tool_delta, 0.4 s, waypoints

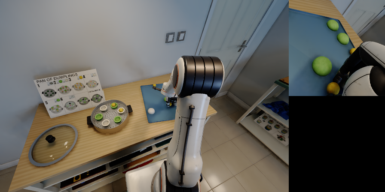R 215 717 646, 0 100 0, 61 0 79, 12, tips 22 43 177, 21 91 178, 9 62 105, -14 57 93, -30 56 84. Base. Camera 748, 0 70 72, 100 0 0

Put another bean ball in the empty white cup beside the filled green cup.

R500500500500500501488t500507498i501493498m500500494r500500496l501501496 B500500500
